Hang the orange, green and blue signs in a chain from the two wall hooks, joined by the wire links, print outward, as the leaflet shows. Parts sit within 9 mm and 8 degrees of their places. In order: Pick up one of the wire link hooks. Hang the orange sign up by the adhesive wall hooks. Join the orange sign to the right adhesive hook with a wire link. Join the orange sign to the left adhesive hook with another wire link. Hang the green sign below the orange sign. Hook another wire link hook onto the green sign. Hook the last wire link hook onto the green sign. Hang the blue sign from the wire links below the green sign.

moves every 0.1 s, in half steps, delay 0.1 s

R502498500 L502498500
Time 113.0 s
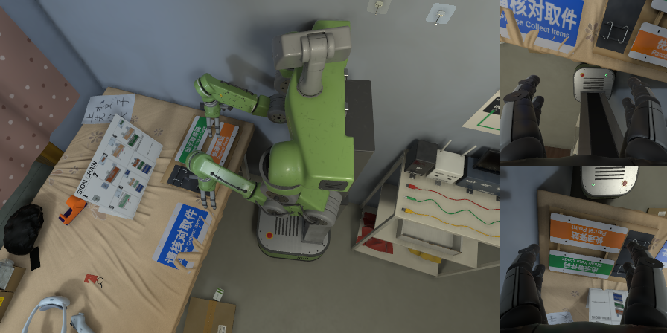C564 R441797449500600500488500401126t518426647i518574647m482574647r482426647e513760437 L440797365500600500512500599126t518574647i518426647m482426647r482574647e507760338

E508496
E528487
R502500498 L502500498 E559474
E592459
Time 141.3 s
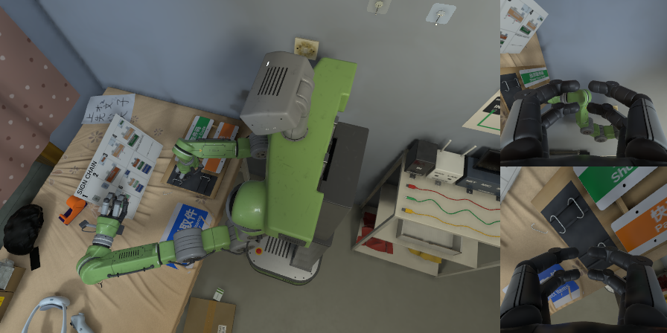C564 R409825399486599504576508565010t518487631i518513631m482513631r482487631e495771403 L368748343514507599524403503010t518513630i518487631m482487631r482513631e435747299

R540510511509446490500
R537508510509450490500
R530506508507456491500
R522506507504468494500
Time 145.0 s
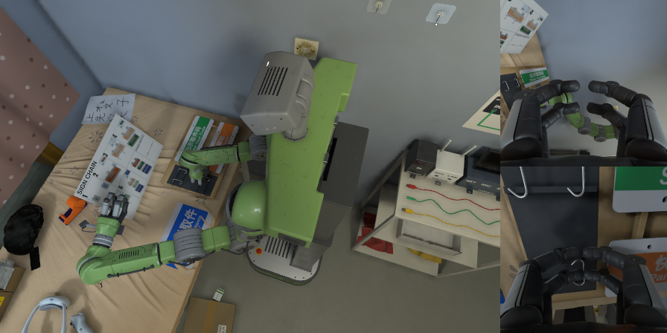C564 R415849404498599511534490594000t518493630i518506629m482507630r482493630e493775403 L368748343514507599524403503010t518513630i518487631m482487631r482513631e435747299

R501468502
R501454502
R498436501500502500500t500501500
R489420498498512501500
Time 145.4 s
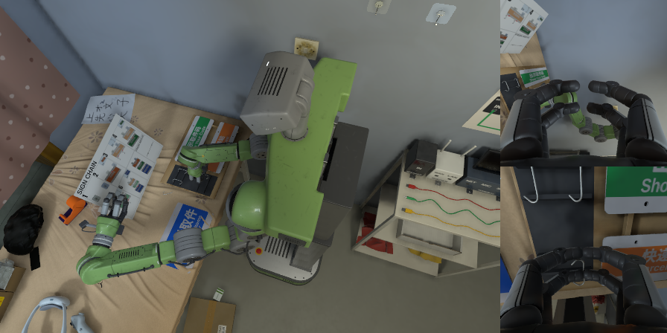C564 R415840404497599511534491593000t518493629i518506629m482506629r482494629e494772403 L368748343514507599524403503010t518513630i518487631m482487631r482513631e435747299

R475408496496524501500
R466412495495532504500
R462420494493536505500
R460424495493538505500
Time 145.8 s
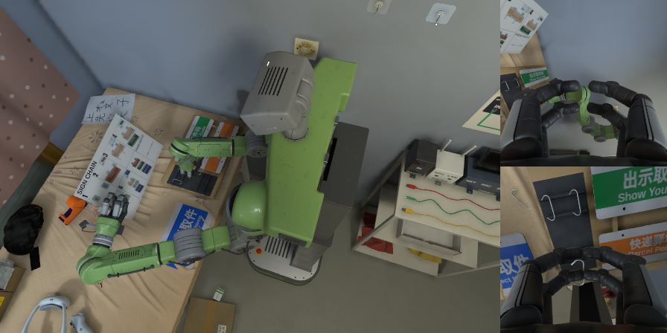C564 R408822403496600508553495585000t518493630i518506630m482506629r482494629e487766402 L368748343514507599524403503010t518513630i518487631m482487631r482513631e435747299

R460426495493538505500
R463426496493538505500m500499499r500501499
R463426496491538505500 L506500504
R462426494492536507500m500500499r500500499 L512510517
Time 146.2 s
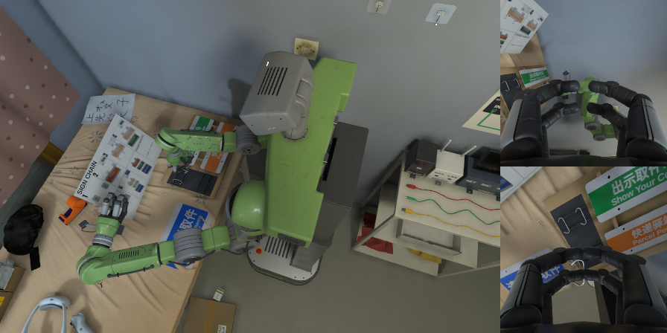C564 R399806402495600504575501566000t518493630i518506630m482506629r482494629e479759403 L368748344514507599524403503010t518513630i518487631m482487631r482513631e435747299

R464428494494536506500 L520524533
R464428494493536505500 L530540555
R462428494493536505500 L537550570
R463426496494536506500m500501500r500499500 L542558578
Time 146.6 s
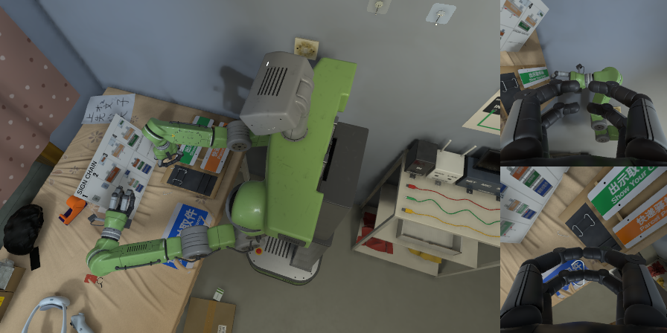C564 R390791400492600501589507544000t518493630i518506630m482506629r482494629e470751402 L373756354514507599524403503010t518513630i518487631m482487631r482513631e441754304

R465428495494536506500 L542560578
R466432495494534506500 L541558575
R471442495493530505500 L536550566
R479456495495522504500 L528538550
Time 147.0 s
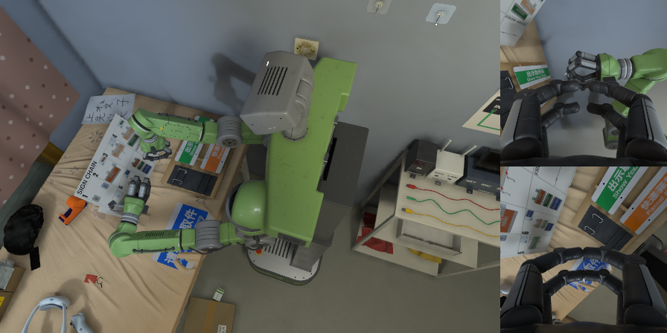C564 R383778399488599499597512521000t518493630i518506630m482507629r482493629e463743402 L381768370514507599524403503010t518513630i518487631m482487631r482513631e449761310

R487470498497514503500 L519524531498498501500
R496484499499508503500m500499500r500501500 L512510515
L506502506
hold
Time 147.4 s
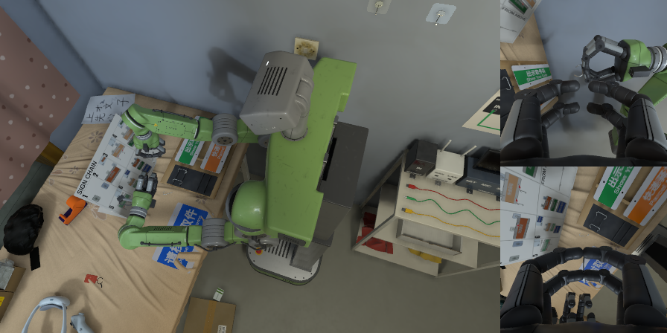C564 R381774398487599499598513513000t518493630i518506630m482507629r482493629e461741402 L383771374513508599525403504010t518513630i518487631m482487631r482513631e452763311

hold
L503498501503500508500
Rm500498500r500502500 L503498501504500518500
L503498501505500526500
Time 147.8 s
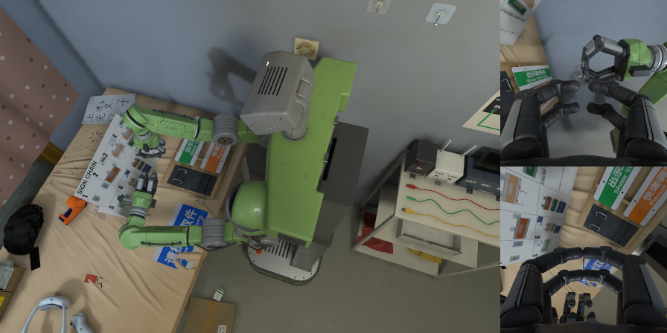C564 R381774398486599499598514513000t518493630i518506630m482507629r482493629e461741402 L383771374513507599530405503010t518513630i518487631m482487631r482513631e452764311

L504498501505500532500
L504498501504500537500
Rm500498499r500502499 L503500501505498539500
L503500501508498540500
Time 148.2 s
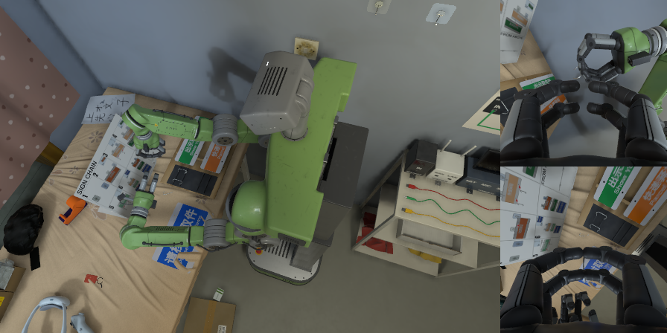C564 R381774398486599499598514513000t518493630i518506630m482507630r482493630e461741402 L383771374511507599553415500010t518513630i518487631m482487631r482513631e454766311

L503500503508498540500
L503500503505500539500
L503500503505500539500
L503498501507498538500
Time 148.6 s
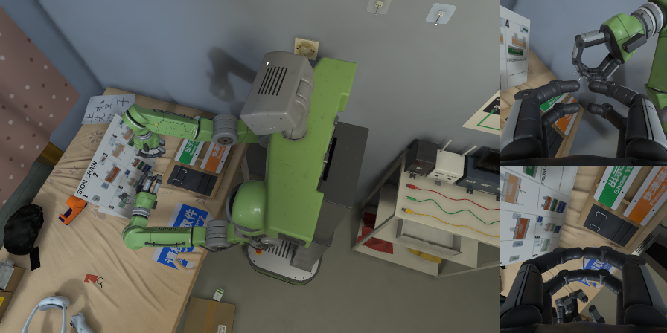C564 R381774398486599499598514513000t518493630i518506630m482507630r482493630e461741402 L383771374509505600575434497010t518513630i518487631m482487631r482513631e455768311

L504500501507498538500
L504500501508500540500
L503498501506500540500
L503498503505498539500
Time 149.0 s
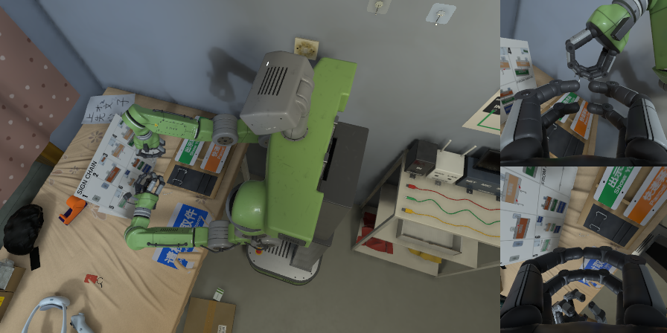C564 R381774398486599499598514513000t518493630i518506630m482507630r482493630e461741402 L383771374507502600591458495010t518513630i518487631m482487631r482513631e456771311

L503500503505498539500
L503500503505498539500
L503498501505498539500
L504500501505498539500
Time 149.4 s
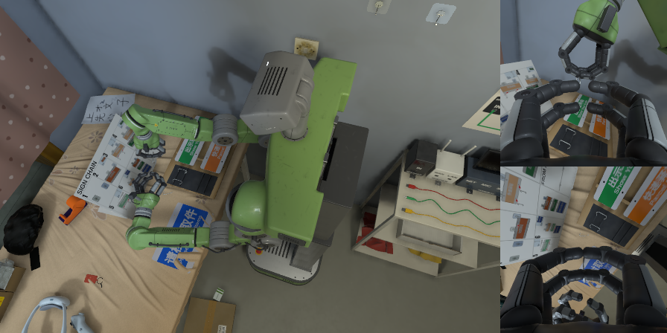C564 R381774398486599499598514513000t518493630i518506630m482507630r482493630e461741402 L383771375505500600599485495010t518513630i518487631m482487631r482513631e457773311

L503500501505498539500
L503498501505498539500
L503498503506498540500
L503500503505496539500
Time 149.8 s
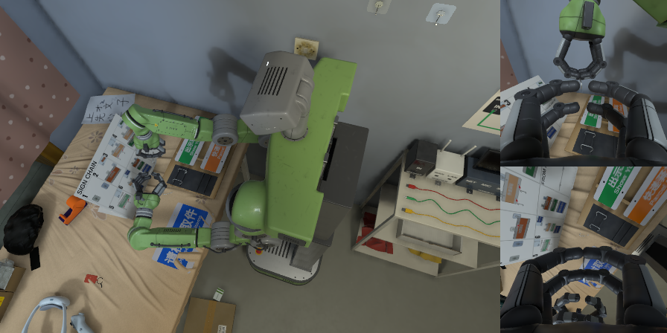C564 R381774398486599499598514513000t518493630i518506630m482507630r482493630e461741402 L383772375504498600599514497010t518513630i518487631m482487631r482513631e458775311

L503500503505496539500
L504500501503496539500
L504498501503496539500
L503500501503496539500
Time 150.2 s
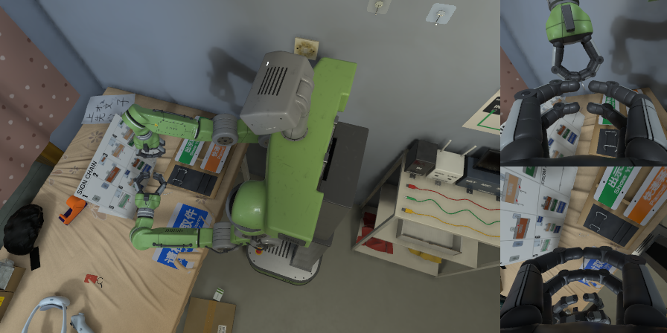C564 R381774398486599499598514513000t518493630i518506630m482507630r482493630e461741402 L383772375502496600591541500010t518513630i518487631m482487631r482513631e460776311

L503498503505496539500
L503500503503496539500
L503500501503496539500
L503498501503496539500
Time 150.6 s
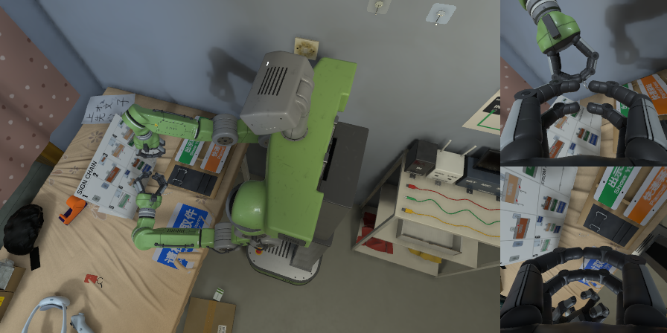C564 R381774398486599499598514513000t518493630i518506630m482507630r482493630e461741402 L383772375500493600575566504010t518513630i518487631m482487631r482513631e460778312

L503500501502494537500
L503500503502494537500
L505500502503494539500
L505498502503494539500
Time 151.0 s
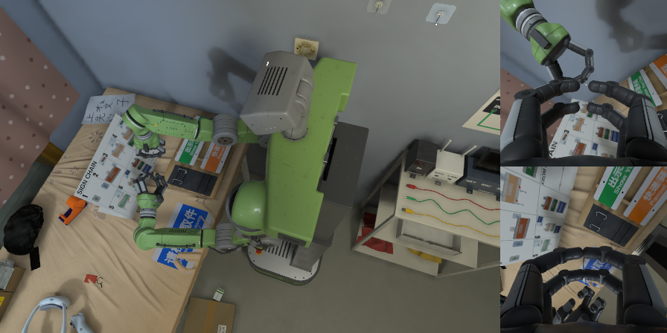C564 R381774398486599499598514513000t518493630i518506630m482507630r482493630e461741402 L383772375498491600554584509010t518513630i518487631m482487631r482513631e462780312

L503498501503494539500
L503500501503494539500
L503500501502494537500
L503500503501492538500
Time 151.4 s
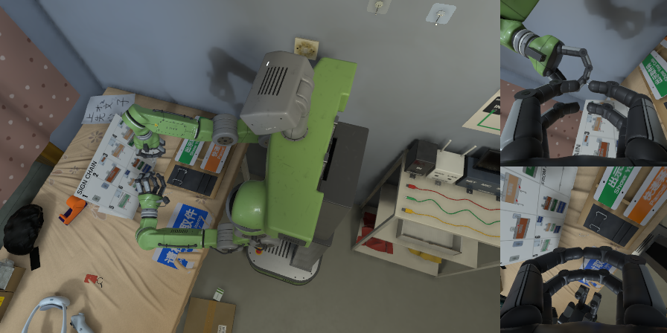C564 R381774398486599499598514513000t518493630i518506630m482507630r482493630e461741402 L383772376496488599525596513010t518513630i518487631m482487631r482513631e463781312

L503498501502494535500
L503498501502496523500
hold
hold
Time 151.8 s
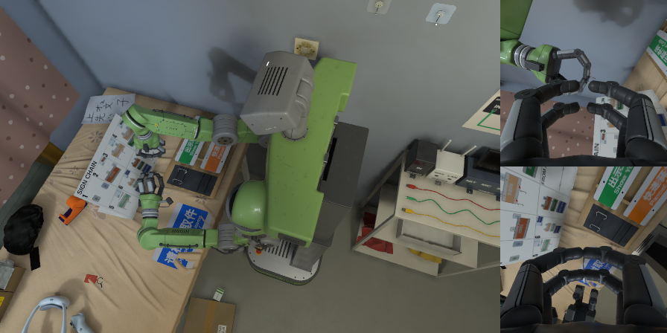C564 R381774398486599499598514513000t518493630i518506630m482507630r482493630e461741402 L383772376496487599511598514010t518513630i518487631m482487631r482513631e463782312

hold
L504500501502498516500
L505500502500494532500
L503500503501492538500
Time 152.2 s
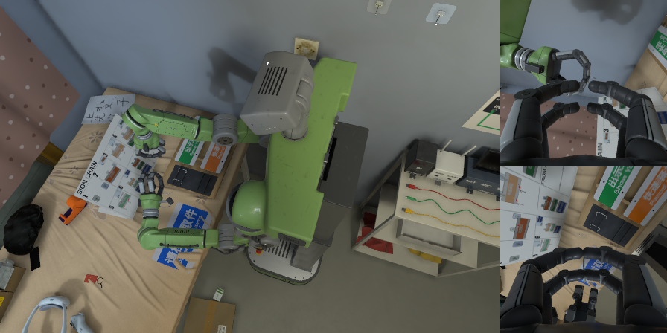C564 R381774398486599499598514513000t518493630i518506630m482507630r482493630e461741402 L383772376495486599499599514010t518513630i518487631m482487631r482513631e464783312

L503500501501492538500
L503500501501492540500
L503498501501492538500
L505500502501492538500
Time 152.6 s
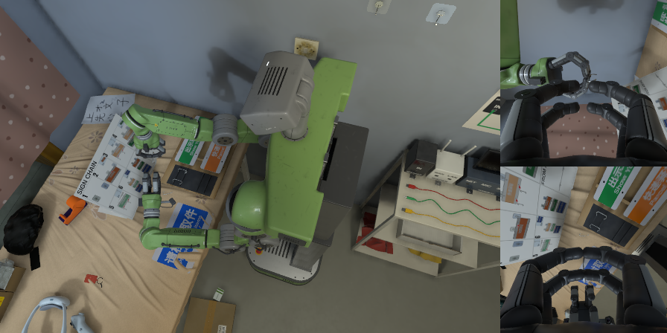C564 R381774398486599499598514513000t518493630i518506630m482507630r482493630e461741402 L383773376494484598471595514010t518513630i518487631m482487631r482513631e465784312

L505500502501492538500
L503500501501490538500
L503498501501490538500
L503498501501490538500
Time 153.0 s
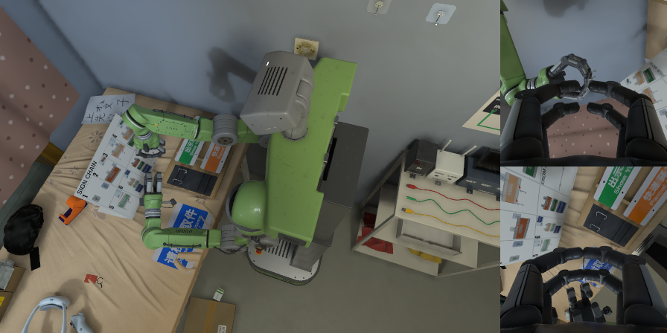C564 R381774398486599499598514513000t518493630i518506630m482507630r482493630e461741402 L383773376492481598445583511010t518513630i518487631m482487631r482513631e466785312

L503500503499490539500
L503500503499490539500
L503500501501490538500
L503500501501490538500
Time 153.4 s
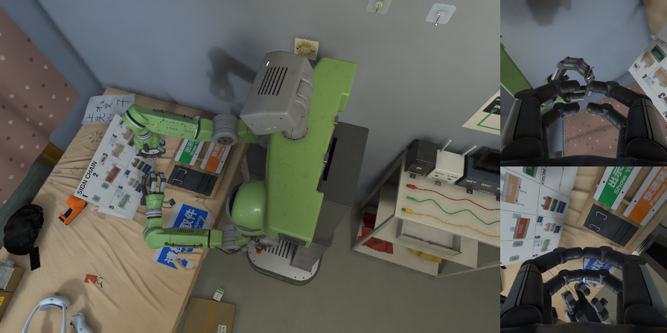C564 R381774398486599499598514513000t518493630i518506630m482507630r482493630e461741402 L383773376490479597424564506010t518513630i518487631m482487631r482513631e467786312

L505500502501490538500
L505498502501490538500e503496501
L503500501500490536500
L503500501498488537500
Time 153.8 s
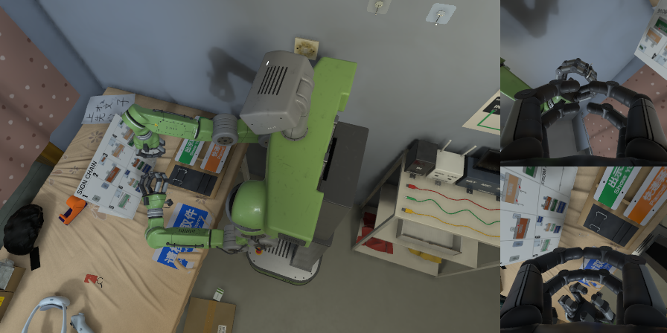C564 R381774398486599499598514513000t518493630i518506630m482507630r482493630e461741402 L383773377489476596409541500010t518513630i518487631m482487631r482513631e467786312

L503500501499488539500
L503498503501490538500
L503500503501490538500
L502498506499490534500
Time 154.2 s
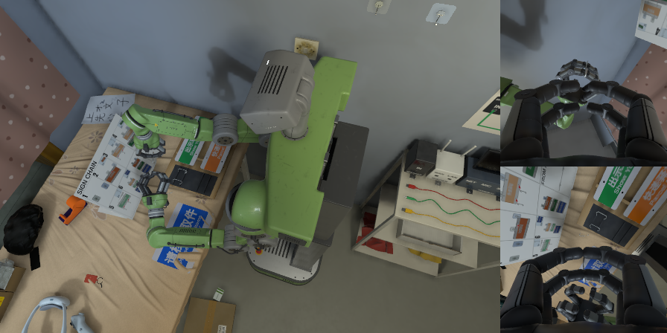C564 R381774398486599499598514513000t518493630i518506630m482507630r482493630e461741402 L383773377489473596401514492010t518513630i518487631m482487631r482513631e468787312

L502496512499492528500
L500490525500496517500
L498488537501498508500
L498488537
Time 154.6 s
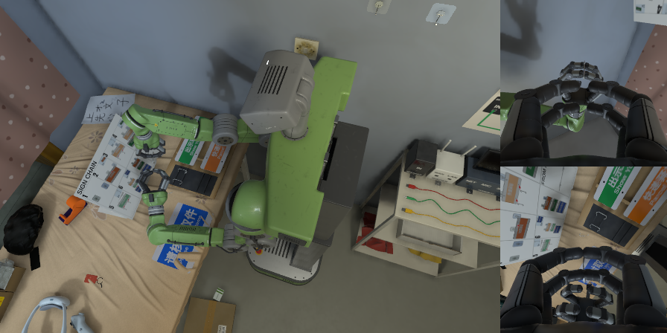C564 R381774398486599499598514513000t518493630i518506630m482507630r482493630e461741402 L383772382489472595401500489010t518513630i518487631m482487631r482513631e467787314

L500490530
L500492523
L501492521
L502494512
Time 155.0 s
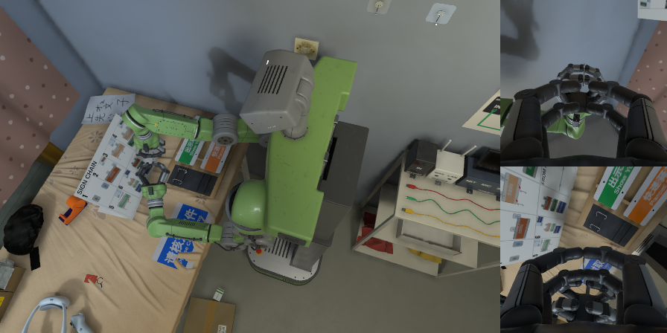C564 R381774398486599499598514513000t518493630i518506630m482507630r482493630e461741402 L382770387489471595401500488010t518513630i518487631m482487631r482513631e466786315

hold
hold
Lt500497500i500503500m500503500r500497500
Lt500495500i500505500m500505500r500495500
Lt500495500i500505500m500505500r500495500
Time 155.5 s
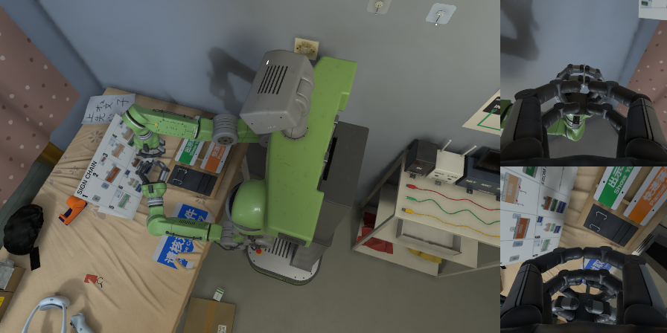C564 R381774398486599499598514513000t518493630i518506630m482507630r482493630e461741402 L382770388489472595401500488006t518511630i518489631m482489631r482511631e466786315

Lt500496500i500505500m500505500r500495500
Lt500496500i500505500m500505500r500495500
Lt500496500
Lt500500499i500502498m500502498r500498498
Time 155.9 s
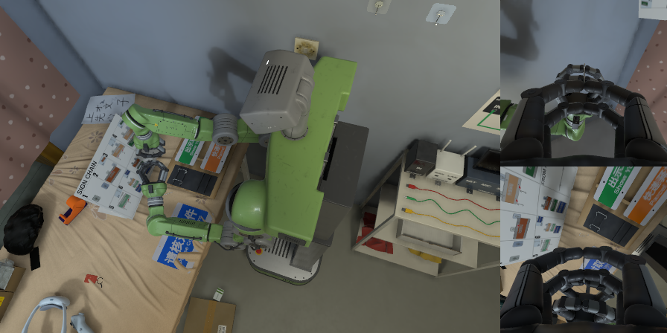C564 R381774398486599499598514513000t518493630i518506630m482507630r482493630e461741402 L382770388489472595401500488000t518507631i518493631m482493631r482507632e466786315

Lt500499498i500505496m500504496r500495496
Lm500505496
Lt500497498i500506497m500506497r500493496
Lt500496498m500507497r500493496
Li500507496r500492496
Lm500507496
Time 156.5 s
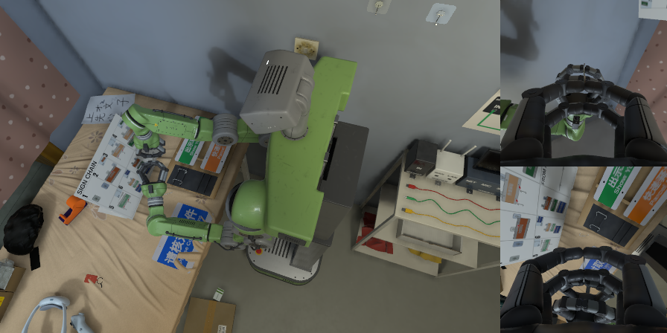C564 R381774398486599499598514513000t518492630i518506630m482507630r482493630e461741402 L382770388489472595401500488000t518507630i518494630m482494630r482505630e466786315

hold
hold
hold
Rt500498500i500502500m500501500r500499500
Rt500496501i500505501m500505501r500495501
Rt500495501i500506501m500506501r500494501
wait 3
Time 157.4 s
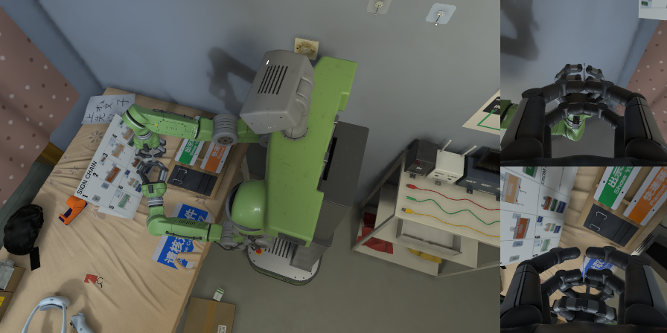C564 R381774398486599499598514513008t518488631i518512631m482512631r482487631e461741402 L382770388489472595401500488000t518507630i518494630m482494630r482505630e466786315

hold
R504488501
R506468500
R509450501t500495500i500505500m500505500r500495500
R511438502t500489501i500511500m500511500r500490500 L503498501
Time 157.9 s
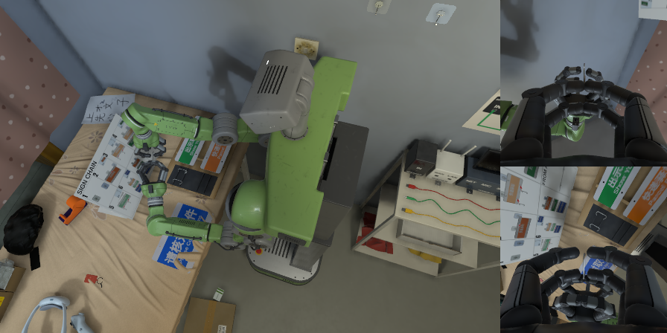C564 R381770398486599499598514513009t518487631i518512631m482513631r482487631e461737402 L382770388489472595401500488000t518507630i518494630m482494630r482505630e466786315

R524454513500502500500t500485500i500516500m500515500r500485500e515458505 Le496502501
R540490529499508498500t500484502i500518503m500518503r500482503e531486515
R552524541499512496500t500486507i500517510m500518510r500482510e541512520
R554538545499512496500t500482515i500514514m500514514r500486514e541526520
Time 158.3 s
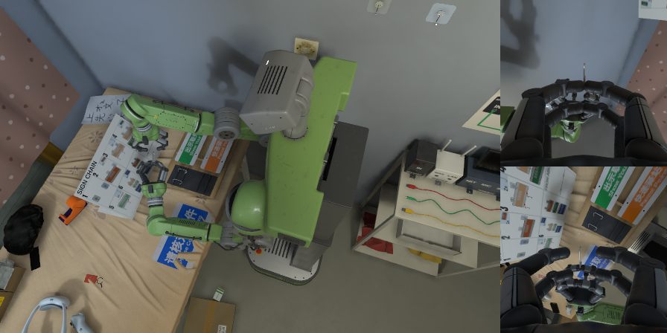C564 R387764402487599499599513510044t518470632i518530633m482530633r482470633e467734404 L382770388489472595401500488000t518507630i518494630m482494630r482505630e466787315

R552544545501512496500t500484512i500517511m500517511r500483511e540532518 L502494499501500496500
R549548544500512494500t500484507i500519506m500518506r500482506e539532516 L500490494503500490500
R549546542500512494500t500484501i500520502m500520502r500480502 L496480489506502481500
R550548540501512496500t500481500i500519501m500519501r500481501 L496474482508502474500
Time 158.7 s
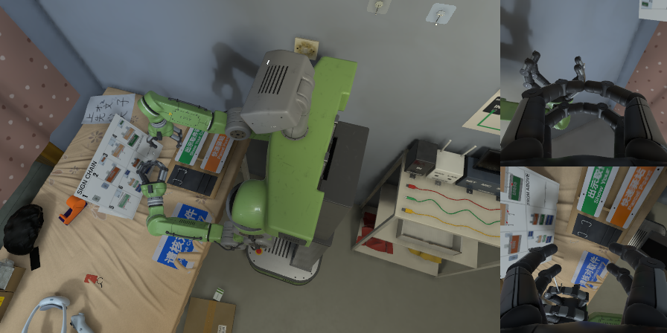C564 R397773411489599499599511501087t518449647i518552646m482552646r482448646e476741408 L382768387488471595401505489000t518507630i518494630m482494630r482505630e466787315

R550548540501512496500t500486500i500514500m500514500r500486500e536542513 L495468480510502469500
R551548542501512496500r500492500e532544512 L495464479511502464500e509494495
R549546542499512496500t500496500 L495462479511504464500e507490495
R548546540499512496500 L492462477511502464500e507490495
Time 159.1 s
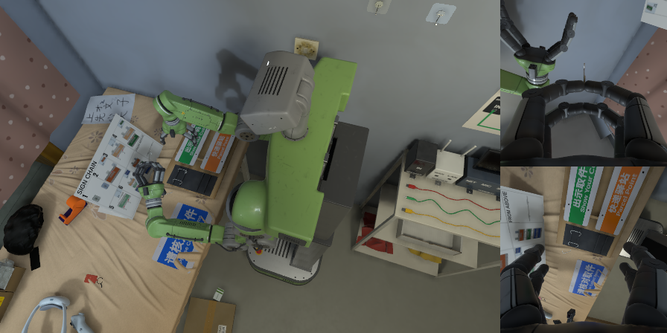C564 R407783420492600500599508492120t518432647i518569646m482569647r482431647e485750410 L380761383482468593405530492000t518507630i518494630m482494630r482505630e468786314

R548548540501512496500 L492466477513502464500e509496497
R548546540501512496500 L492462477513502464500
R548548540501512496500 L495464479511504464500
R550548540501512496500 L495462479511504464500
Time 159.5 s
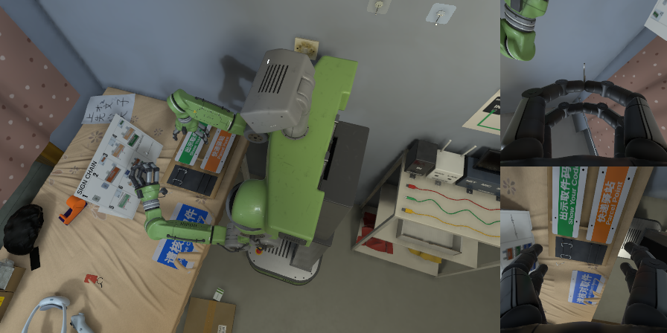C564 R417793429494600500598506484123t518430646i518569646m482569647r482431647e493756412 L378754378475466591416554497000t518507630i518494630m482494630r482505630e470785313

R550548540501512496500 L494464477513502464500
R548548540499512496500 L494462477513502464500
R545552539501512496500 L494462477513502464500
R542552536501512496500 L492462477513504464500
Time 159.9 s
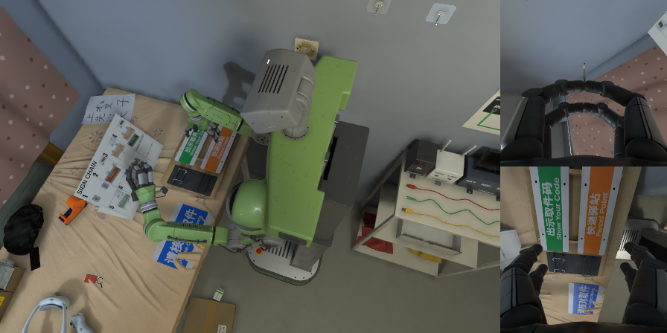C564 R427804437497600500597503475123t518430646i518569646m482569646r482431647e500762412 L376747373468466588434575504000t518507630i518494630m482494630r482505630e472783312

R538550531501510496500 L492464477513504466500
R530546525499508498500 L492462477513502466500
R524542519 L494462477513502466500
R520540514502504499500 L494462477515504465500
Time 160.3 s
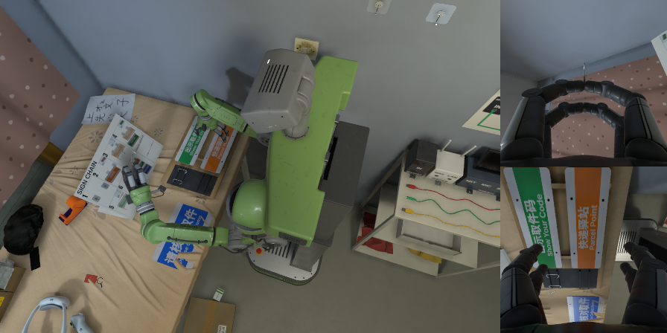C564 R434814443499600499595501468123t518430646i518569646m482569646r482431647e504767412 L374739368461467586455588514000t518507630i518494630m482494630r482505630e472781312

R516540509502504499500 L494462477515504465500
R511542507 L494464477517504464500
R506544504 L492462477518502466500
R503544501500500500500 L492462477518502466500
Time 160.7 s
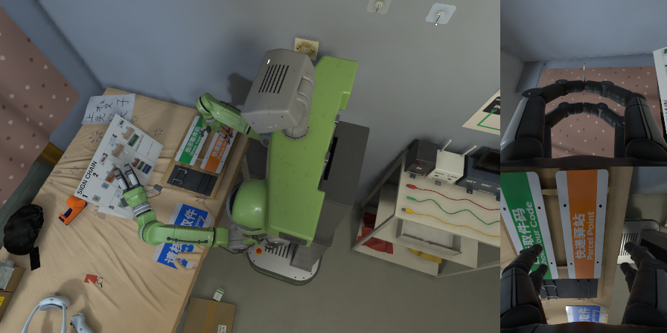C564 R437824446500600500594500467123t518430646i518569646m482569646r482431647e506771412 L372731363455468584480595525000t518507630i518494630m482494630r482505630e472779311

R502542499 L492462477518502466500
R502538499 L494464477519504468500
R502528499 L494462477519504468500t500495497i500506497
L494462477520502467500
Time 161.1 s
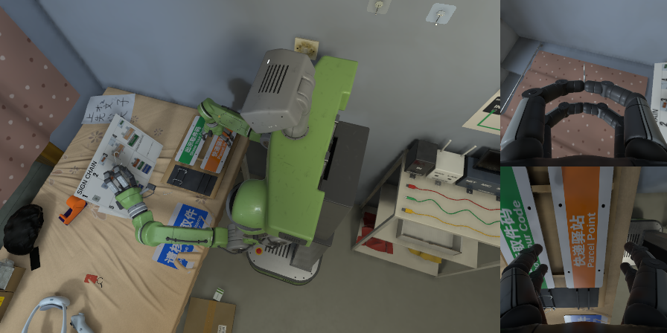C564 R437833446500600500594500466123t518430646i518569646m482569646r482431647e506774412 L369724359450469581503593538000t518507630i518494630m482494630r482505630e471775310

L494462477521502469500
L494462477521502469500
L494462477521502469500
L495462479523500469500
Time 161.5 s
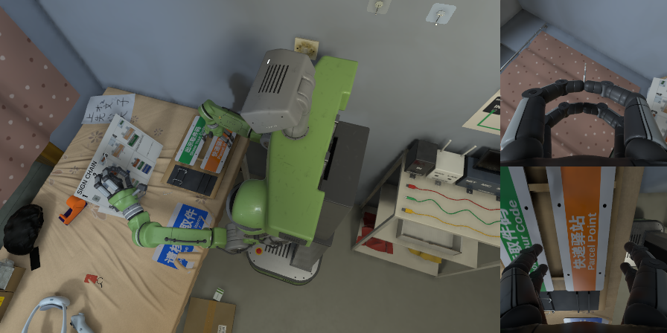C564 R437833446500600500594500467123t518430646i518569646m482569646r482431647e506774412 L367716354444470577525583551000t518507630i518494631m482494630r482505630e470772310

L495462479523500469500
L495462479523502469500
L492462477523502469500
L492462477524500471500
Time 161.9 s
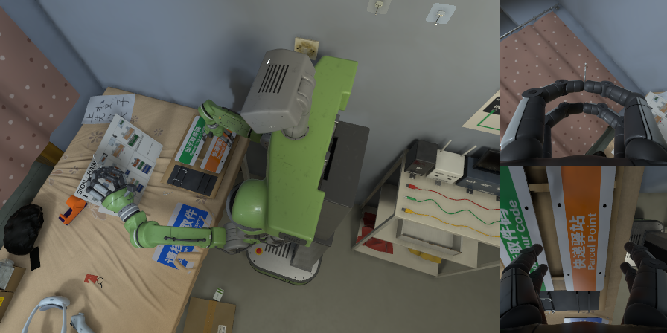C564 R437833446500600500594500467123t518430646i518569646m482569646r482431647e506774412 L365708349438471573543565562000t518507630i518494631m482494630r482505630e469767309

L494462477524500471500
L494464477524500471500
L494462477523500469500e484482497
L494462477523500469500e475488496
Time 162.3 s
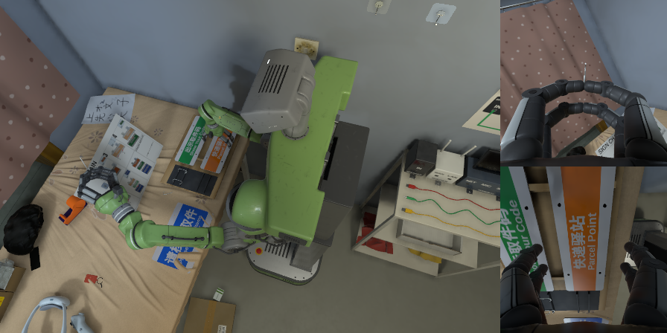C564 R437833446500600500594500467123t518430646i518569646m482569646r482431647e506774412 L363700344431474568557540572000t518507630i518494631m482494630r482505630e467762308

L494456477524500471500e472486493
L495454479524500471500e468482492
L495444479524500471500e461474490
L495428479522500471500e449464486
